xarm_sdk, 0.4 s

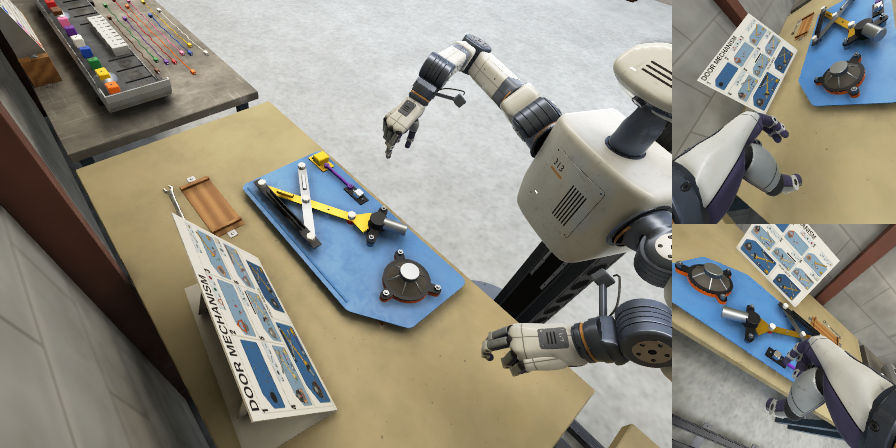R 419 -298 164, 0 0 -100, 91 42 0, 40, tips 15 9 124, 15 84 126, 6 44 74, -10 40 66, -22 39 59. L 419 301 163, 0 -1 -100, -91 42 0, 60, tips 15 -9 124, 24 -84 125, 6 -84 125, -10 -41 66, -21 -39 60. Base. Camera 832 451 826, -20 -60 -77, -97 25 6
right.set_servo_cartesian([419.4, -298.4, 163.6, -179.9, -0.2, 114.7])
right.set_gripper_position(356)
right.move_thumb(15.4, 8.9, 124.1)
right.move_index(15.1, 84.4, 125.5)
right.move_middle(5.9, 43.8, 74.1)
right.move_ring(-9.9, 40.1, 66.2)
right.move_little(-21.7, 38.8, 59.5)
left.set_servo_cartesian([419.1, 301.4, 163.2, -179.9, -0.3, -115.1])
left.set_gripper_position(531)
left.move_thumb(15.2, -9.4, 124.4)
left.move_index(23.9, -84.4, 125.3)
left.move_middle(6.4, -84.4, 125.3)
left.move_ring(-9.8, -40.6, 65.8)
left.move_little(-21.1, -38.8, 60.0)
base.move(0.0, 0.0, 0.0)

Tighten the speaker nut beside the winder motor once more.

finish()
